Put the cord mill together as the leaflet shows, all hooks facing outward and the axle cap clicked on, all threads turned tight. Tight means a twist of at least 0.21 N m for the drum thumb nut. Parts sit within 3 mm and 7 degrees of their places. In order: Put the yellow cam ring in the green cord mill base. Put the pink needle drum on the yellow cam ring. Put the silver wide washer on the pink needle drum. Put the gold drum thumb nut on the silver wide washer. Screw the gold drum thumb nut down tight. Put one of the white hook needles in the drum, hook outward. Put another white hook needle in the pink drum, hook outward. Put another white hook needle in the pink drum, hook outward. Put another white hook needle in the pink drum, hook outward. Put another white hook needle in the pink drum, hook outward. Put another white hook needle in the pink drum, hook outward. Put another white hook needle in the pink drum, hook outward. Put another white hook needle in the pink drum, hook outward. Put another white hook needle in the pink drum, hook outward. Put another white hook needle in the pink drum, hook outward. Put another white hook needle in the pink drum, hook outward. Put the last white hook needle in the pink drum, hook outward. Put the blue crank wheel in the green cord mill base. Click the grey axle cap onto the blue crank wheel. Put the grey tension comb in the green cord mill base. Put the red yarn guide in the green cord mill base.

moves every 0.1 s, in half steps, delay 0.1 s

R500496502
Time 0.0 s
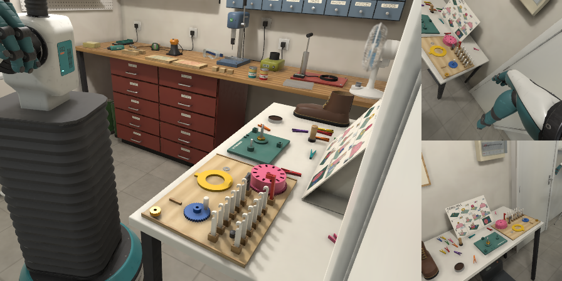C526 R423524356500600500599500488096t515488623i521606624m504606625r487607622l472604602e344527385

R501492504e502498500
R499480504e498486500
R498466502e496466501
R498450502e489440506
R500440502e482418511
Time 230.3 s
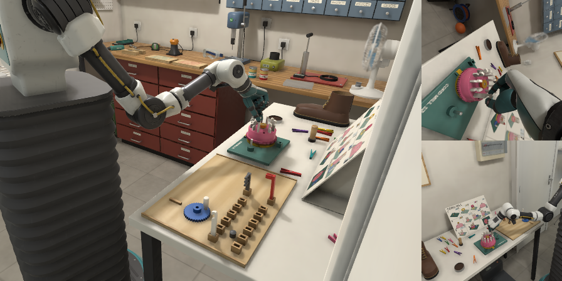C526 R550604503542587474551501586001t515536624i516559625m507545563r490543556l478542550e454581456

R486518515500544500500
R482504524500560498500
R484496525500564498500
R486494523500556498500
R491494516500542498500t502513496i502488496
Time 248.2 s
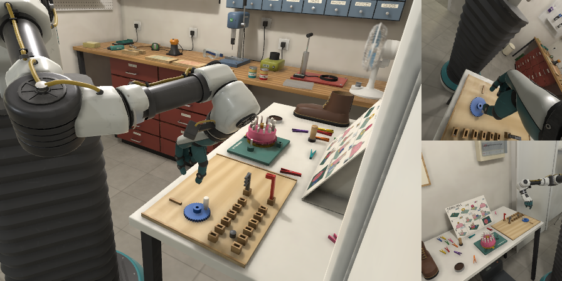C526 R494596400500600500424500565022t515521624i515572626m506544575r490541566l479539560e447542352

hold
hold
hold
hold
hold
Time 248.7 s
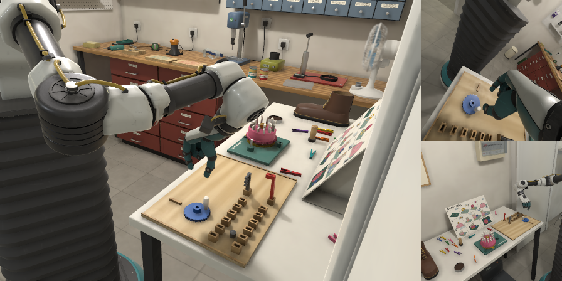C526 R497596404500600500421500562022t515521624i515572626m506544575r490541566l479539559e450542354

hold
hold
hold
hold
R498508502
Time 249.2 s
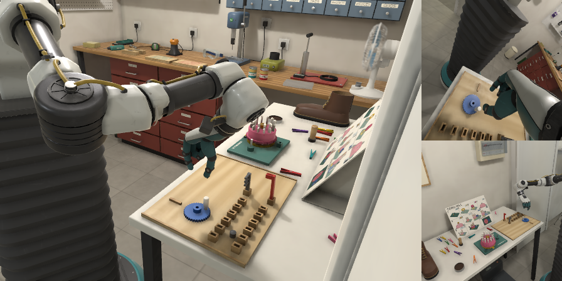C526 R497597403500600500421500562022t515521624i515572626m506544575r490541566l479539560e450542354

R498522502
R498546500
R498564500
R498576500
R498574502
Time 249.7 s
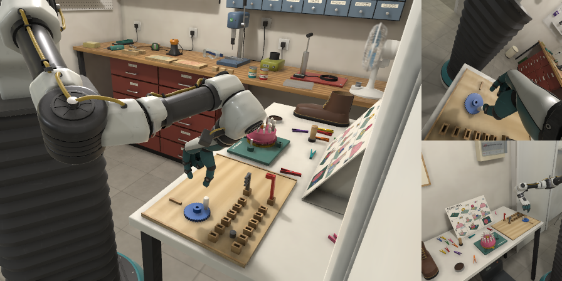C526 R497607403500600500422500562022t515521624i515572626m506544575r490541566l479539560e447554359

R498556502
R498534502
R498514500
hold
hold
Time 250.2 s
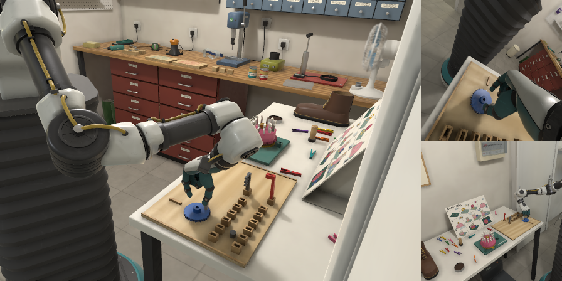C526 R497618403500600500421500562022t515521624i515572626m506544575r490541566l479539560e445561363

hold
hold
hold
R501496504
hold
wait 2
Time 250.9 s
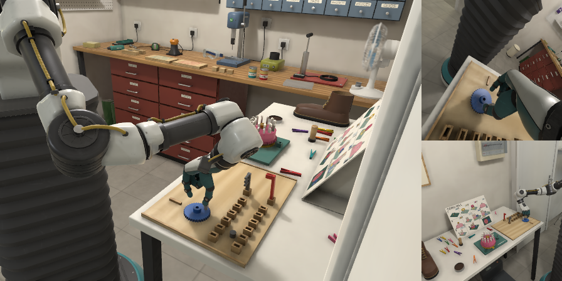C526 R497618403500600500421500562022t515521624i515572626m506544575r490541566l479539560e445561364

R498504502
R498514502
R500526502
R500530500
R500526500
R500518502t500506500i500493500
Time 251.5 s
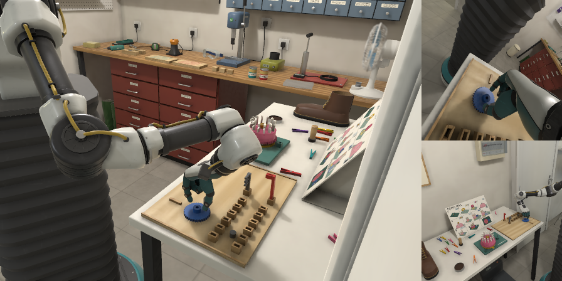C526 R497623403500600500422500562022t515521624i515572626m506544575r490541566l479539560e444565367

R498510502t499512500i500487500
hold
R498498500t500504499i500495498m500500499r500500499
Rt501507498i501492497m500500497r500500498l500500498
Rt502514496i503486495r500500497
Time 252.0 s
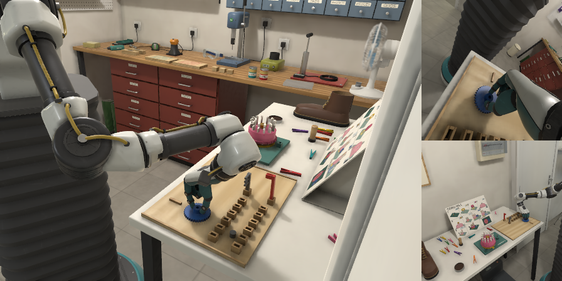C526 R497626403500600500421500562009t515529624i515562625m507544574r490541566l479539559e444566368

Rt502516495i503485495m500500497r500500497l501500497
Rt502517495i502485495m500500497r500500497
Ri502485495m500500497r500500497l501501498
Rm500500497r500500497l500500498
R498492502m500500497l500500498
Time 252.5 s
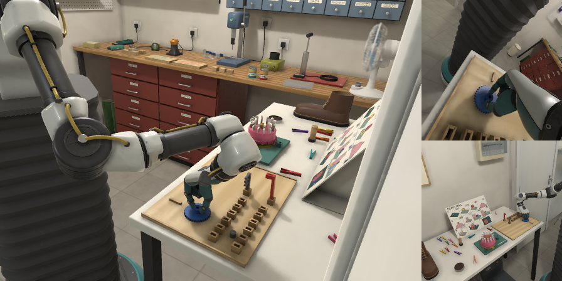C526 R497626403500600500421500562007t515531624i516561625m507544569r490541562l479540556e444566368

R498480502m500500497r500501497l500500498
R498460502
R498436502m500500497r500501497l500501498
R507432519500516500500
R523450547500540502500
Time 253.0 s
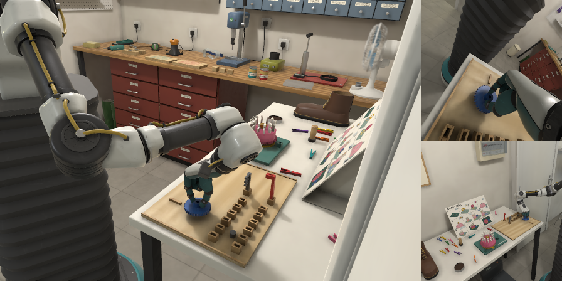C526 R497617403500600500422501562007t515531624i517561625m507544565r490541558l478541553e446560363

R535470573500560502500t503516495m500501498r500501499l500501499
R542482586500568500500
R542486588500570498500
R542488588502570498500
R542488586502570498500
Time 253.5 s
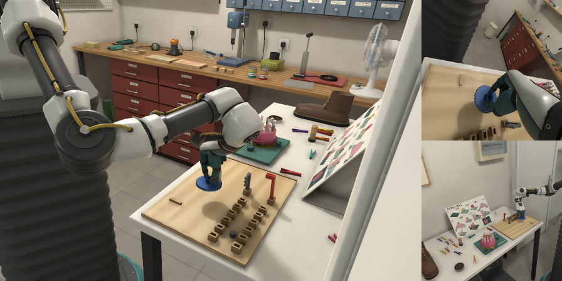C526 R507611421499600499463500593007t515531624i517561625m507545563r490542557l478542551e447564368

R542488588502572498500
R542488588500570498500
R542488588500572498500
R542488588500570498500
R542488588500572498500
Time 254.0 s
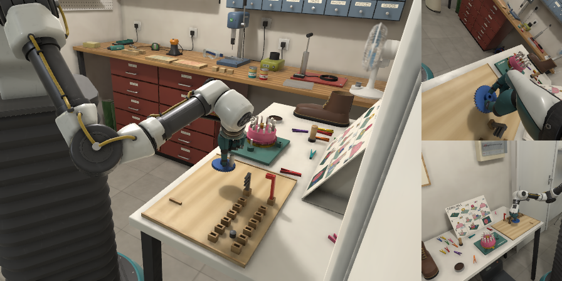C526 R517609442499600500523500597007t515531624i517561625m507545563r490542557l478542551e445578388

R542488588500572498500
R542488586500572498500
R542488586498570498500
R541488584498570498500
R540488586498570498500
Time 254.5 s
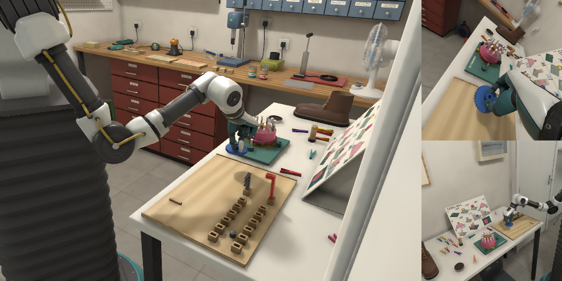C526 R529606464499600501574500567007t515531624i517561625m507545563r490542557l478542551e442585424

R540488586498572498500
R540488588498572498500
R540488586498570498500
R537496581498564498500
R528512566497552496500
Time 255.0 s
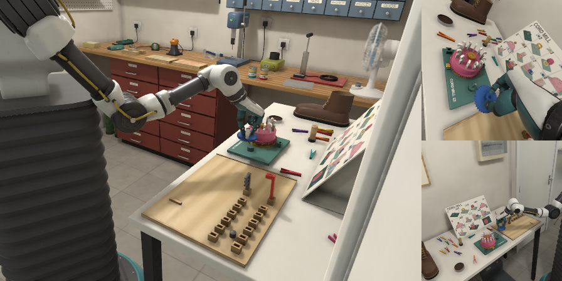C526 R540604485499600501599501512007t515531624i517561625m507545563r490542557l478542551e445573452

R518528544498536498500
R506532521498518498500
R501524504
Rt503516495r500501499
hold
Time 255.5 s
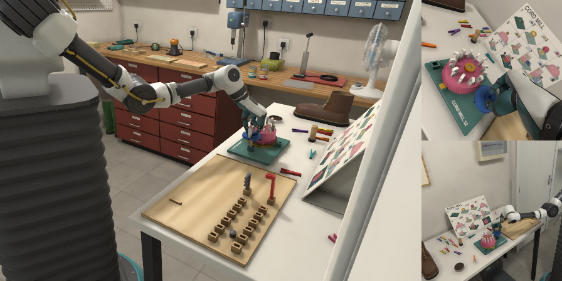C526 R543611492500600500600500491007t515531624i517561625m507545563r490542557l478542551e447569457

R496496501
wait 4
R496496501
hold
R496496501
hold
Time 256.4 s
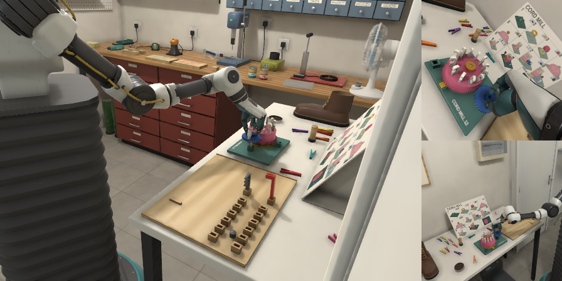C526 R543611492500600500600500491007t516531624i517561625m507545563r490543556l478542551e447569457

hold
R498494500501492496500
R498494500501486492500
R498500498501486492500
R498504500501492496500
R498508500502496498500
R498508500
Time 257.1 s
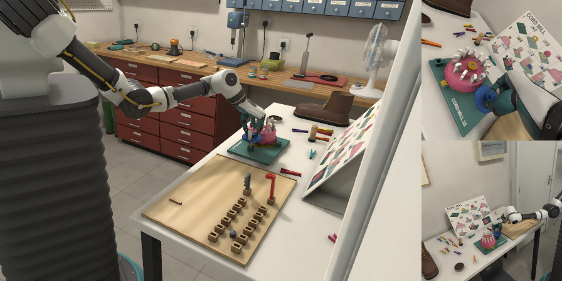C526 R543612492505600501600496499007t516531624i517561625m507545563r490543556l478542551e445571455

R498508500
R498504500
hold
hold
hold
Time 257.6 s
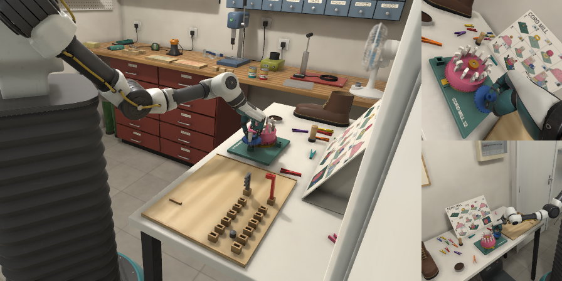C526 R543614492505600501600495500007t516531624i517561625m507545563r490543556l478542551e445572455

R498508500498498502500
R498520502497496505500
R498524502495496505500
R498520502497496505500t503513496i501489496
R498514500t501504499i500496499
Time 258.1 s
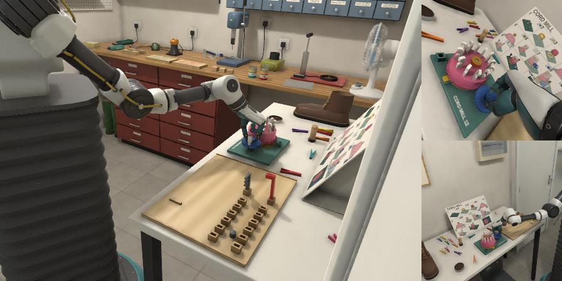C526 R544618492502600499600498502007t516531624i517561625m507545563r490543556l478542551e447571455

Rt500499500i500501500
Rt499497500i500503500
Rt499495500i500505500
R496498501t499490500i500510500m500499505r500498503l501498502
Rt499492500i499508500m500498507r500498506l500499503
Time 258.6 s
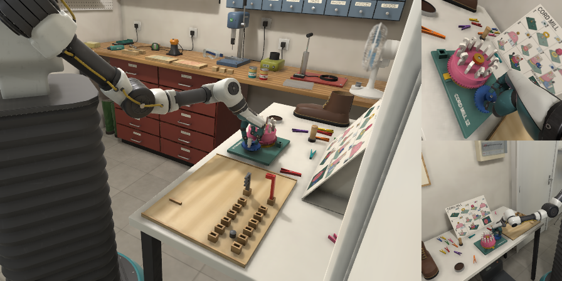C526 R544620492501600499600499503013t516527624i516566625m507545563r490543556l478542551e447570455

Rt499493500i499505500m500499508r500499504l500498506
Rm499500506r500499503
R498496500m499500505r500500502l500500503
R498486500m500500502l501500502
R498470500t500504500i500496500m500500502r500500504l501500502
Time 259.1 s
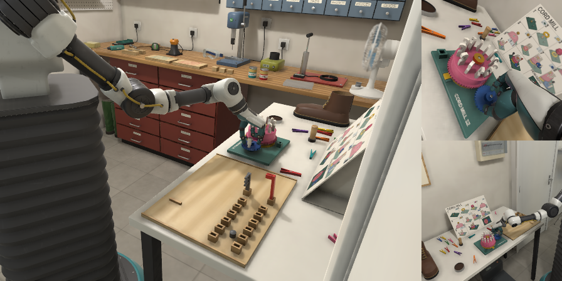C526 R544620492501600499600499503024t515519624i515573625m506543573r490541562l478540557e447570455

R496444501
R493430497500498498500t500505500
R485434472495486497500i500497500
R473456442491472495500t501508499i501491498m500500498r500500499l500500499
R464478413489460494500t500502500i500497500m500501500r500500501l500499500
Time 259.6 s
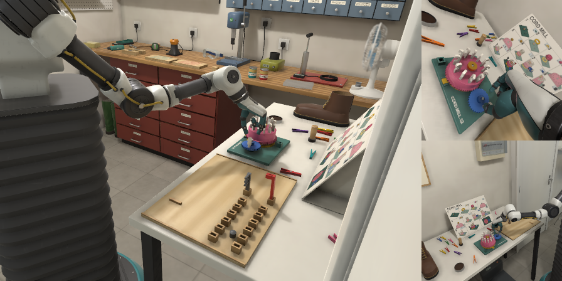C526 R542607489503600497600498508016t515524624i515568625m506543574r490541566l479539559e444574453

R459494398488452492500t500500501i499502500m500500501
R456504392486448492500t499497501i499505501m500500501l500500501
R456506392486448492500
R456504392486448492500
R456504390486448492500
